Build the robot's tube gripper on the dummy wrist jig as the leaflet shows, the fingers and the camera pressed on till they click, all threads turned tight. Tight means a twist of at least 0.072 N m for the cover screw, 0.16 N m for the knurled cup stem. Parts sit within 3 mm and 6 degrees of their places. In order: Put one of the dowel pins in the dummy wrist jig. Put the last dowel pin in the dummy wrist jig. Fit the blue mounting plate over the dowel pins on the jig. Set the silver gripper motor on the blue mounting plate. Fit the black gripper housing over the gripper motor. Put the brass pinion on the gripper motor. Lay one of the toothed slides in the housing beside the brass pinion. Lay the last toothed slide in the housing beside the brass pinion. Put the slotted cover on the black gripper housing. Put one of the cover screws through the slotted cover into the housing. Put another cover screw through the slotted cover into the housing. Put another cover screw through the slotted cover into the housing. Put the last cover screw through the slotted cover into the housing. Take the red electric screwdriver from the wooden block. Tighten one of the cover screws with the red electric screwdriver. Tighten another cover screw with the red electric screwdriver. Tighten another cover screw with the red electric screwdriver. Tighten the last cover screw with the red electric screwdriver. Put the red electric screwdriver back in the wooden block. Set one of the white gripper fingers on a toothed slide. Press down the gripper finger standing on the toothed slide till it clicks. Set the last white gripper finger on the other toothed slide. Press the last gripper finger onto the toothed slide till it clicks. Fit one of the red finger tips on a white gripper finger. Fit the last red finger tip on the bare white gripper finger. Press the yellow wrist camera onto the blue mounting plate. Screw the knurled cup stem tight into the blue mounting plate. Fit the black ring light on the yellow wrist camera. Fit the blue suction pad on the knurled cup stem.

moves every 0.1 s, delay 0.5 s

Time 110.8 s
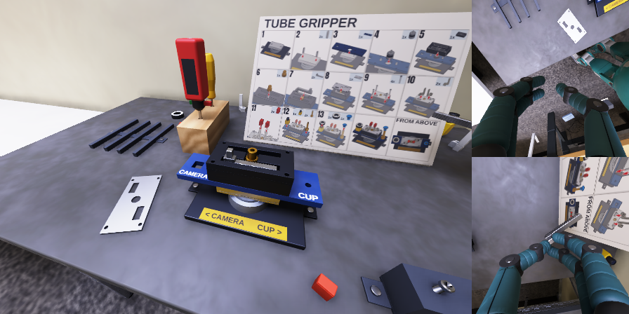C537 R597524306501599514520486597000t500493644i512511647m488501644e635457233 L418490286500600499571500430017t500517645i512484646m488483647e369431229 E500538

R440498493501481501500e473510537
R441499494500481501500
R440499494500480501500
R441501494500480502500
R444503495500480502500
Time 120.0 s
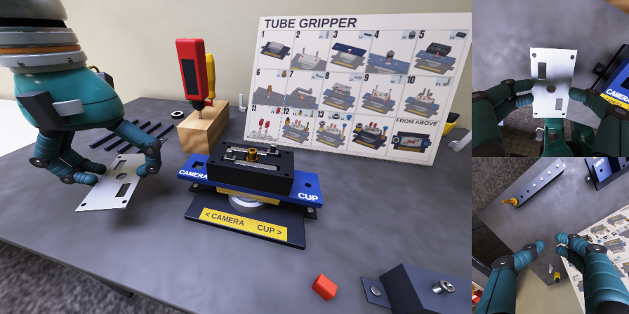C537 R582490285500600500431500573016t500483645i512516647m488516646e634447232 L456542295501600500600499509049t500535632i512469631m488469631e401436275 E500538

hold
Lt500487495i500510497m500508498 B500501499
B499503494
B497509484
B495515472
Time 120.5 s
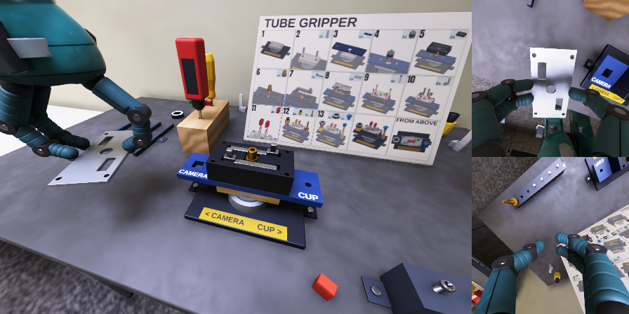C537 R582490285500600500431500573016t500483645i512516647m488516646e634447233 L457532295501600500600499509049t500535632i512469631m488469631e400430271 E500538

B494521461
B492526452
B491530445
B491533440
B491534437
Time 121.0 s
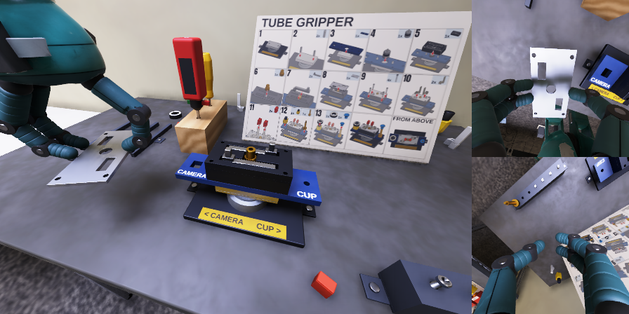C537 R582490285500600500431500573016t500483645i512516647m488516646e633447232 L456532295500600500600500509049t500535632i512468631m488468631e399430271 E500538

B490534437
B490534438
B491532441
B492529447
B493525454
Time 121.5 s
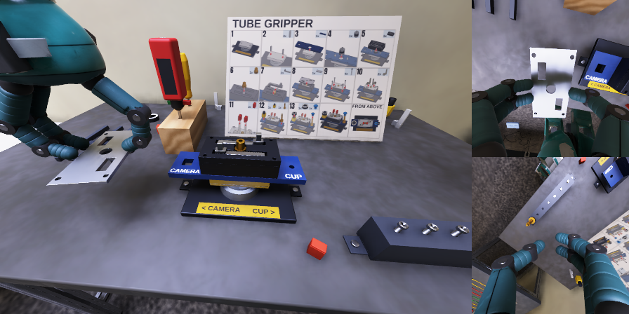C537 R582490285500600500431500573016t500483645i512516647m488516646e634447233 L456532295500600500600500509049t500535632i512468631m488468631e400430271 E500538

B494519464
B496513475
B498507486
hold
hold
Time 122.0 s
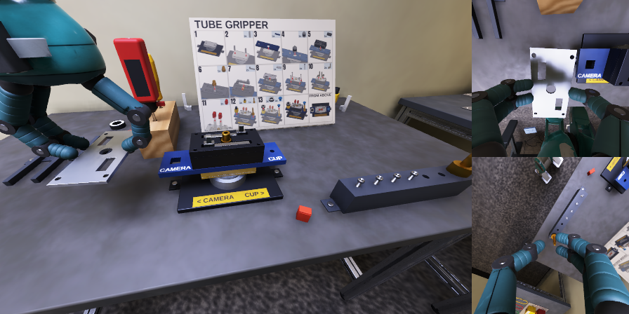C537 R582489285500600500431500573016t500483645i512516647m488516646e634447233 L456532295501600500600499509049t500535632i512468631m488468631e400430271 E500538

hold
hold
hold
hold
hold
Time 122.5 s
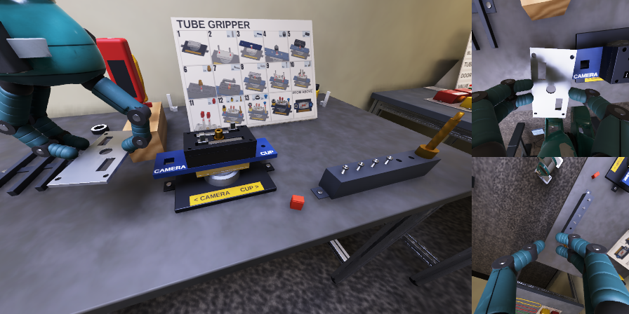C537 R582490285500600500431500573016t500483645i512516647m488516646e634447233 L456532295501600500600499509049t500535632i512468631m488468631e400430271 E500538

L504493501500504500500
L508486503500510500500
L514485506500518500500
L521487509500526500500
L528488513500533500500
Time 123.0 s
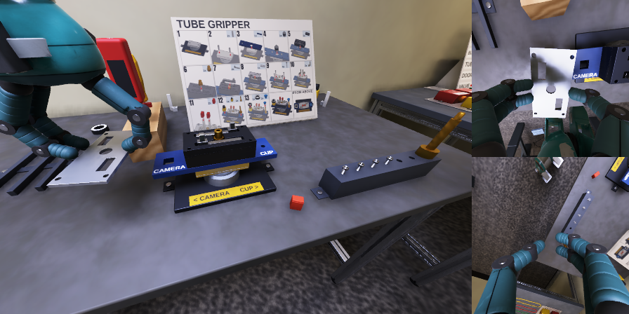C537 R582490285500600500431500573016t500483645i512516647m488516646e634447233 L456532295501600500600499509049t500535632i512468631m488468631e400430271 E500538

L535490516499537499500e525502515
L538493517499540499500
L539495517500541499500
L537499516500540499500
L534502515500538499500
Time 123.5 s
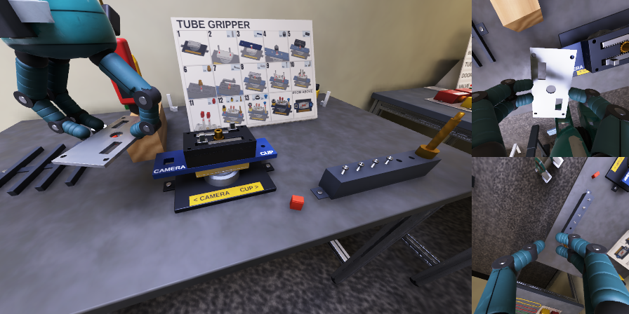C537 R582490285500600500431500573016t500483645i512516647m488516646e634447233 L463526297501600500598499482049t500535632i512468631m488468631e403429273 E500538

L527505511500532500500e525511511
L520508508500525500500e520509508
L511511505500515499500
L504513503501506499500
L501508501501502500500
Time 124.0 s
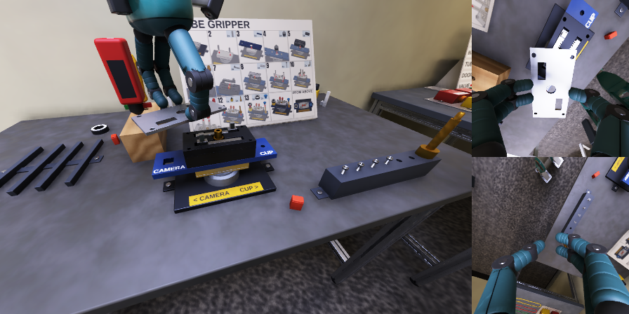C537 R582490285500600500431500573016t500483645i512516647m488516646e634447233 L483523306501600498560498420049t500535632i512468631m488468631e419434282 E500538

Lt500487494i500511496m500508499
L500500500
hold
L500501500
L500502499501499500500
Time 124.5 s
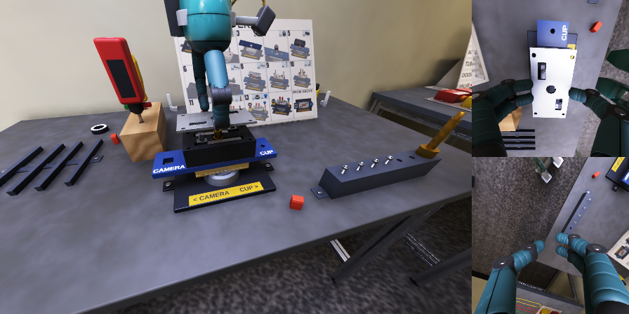C537 R582489285500600500431500573016t500483645i512516647m488516646e634447233 L492528310501600497524497403049t500535632i512468631m488468631e428440286 E500538

L501503499
hold
hold
hold
L500501499501500502500
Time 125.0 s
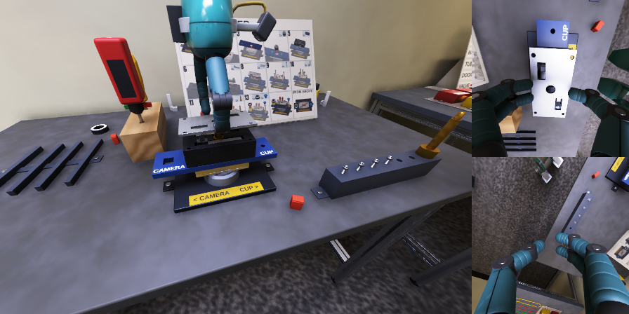C537 R582489285500600500431500573016t500483645i512516647m488516646e634447233 L493529310500600498524498403049t500534631i512468632m488468632e428440286 E500538

L500501499502500503500
L500502500
L500503500
L500505500
L500505500
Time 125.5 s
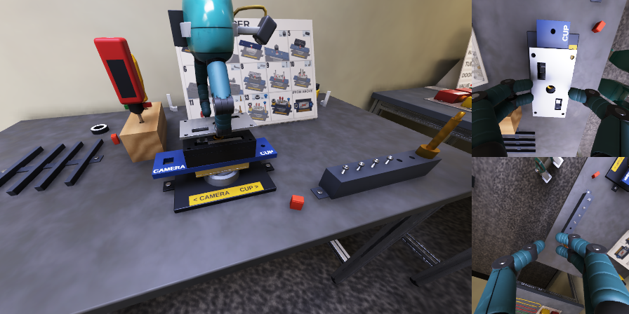C537 R582489285500600500431500573016t500483645i512516647m488516646e634447233 L493529310500600499525499403049t500534631i512468632m488468632e429440286 E500538

L500505500
L500504500
L500503500
L500502500
L500502500
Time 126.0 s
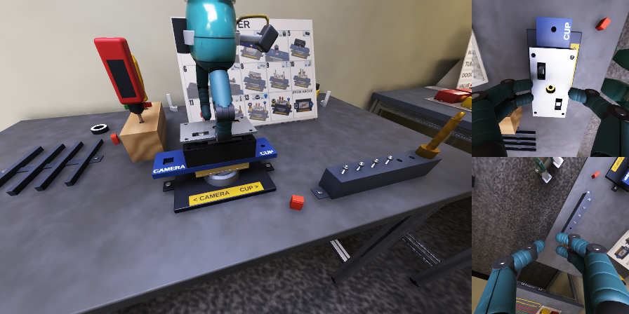C537 R582489285500600500431500573016t500483645i512516647m488516646e634447233 L493531310498600500525501403049t500534631i512468632m488468632e430440287 E500538

hold
hold
hold
L500501500
L500502500
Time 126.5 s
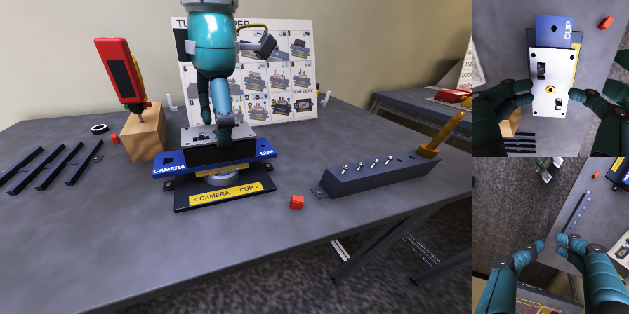C537 R582489285500600500431500573016t500483645i512516647m488516646e634447233 L493533310498600500525501403049t500534631i512468632m488468632e430442287 E500538

L500502500
L500502500
hold
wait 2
L501501501500501500500
hold
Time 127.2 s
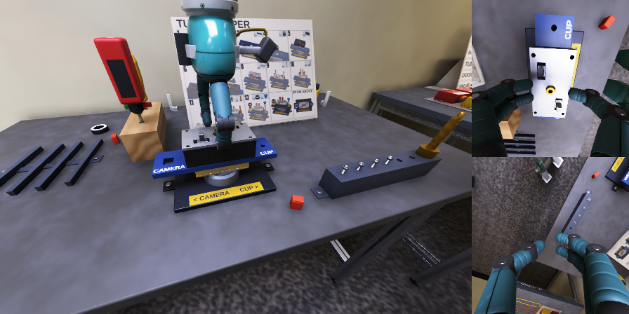C537 R582489285500600500431500573016t500483645i512516647m488516646e634447233 L493534310498600500525501403049t500534631i512468632m488468632e431442287 E500538

L500501500
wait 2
Lt500494498i500506498m500504499
L500500500t500500501i500501500m500501500
Lt500502502i500498502m500498502
Lt500502503i500497504m500497504
Lt500505506i500495507m500497506
Lt500506508i500494509m500494509
Lt500504507i500495507m500493509
Lm500495505
Lm500499500
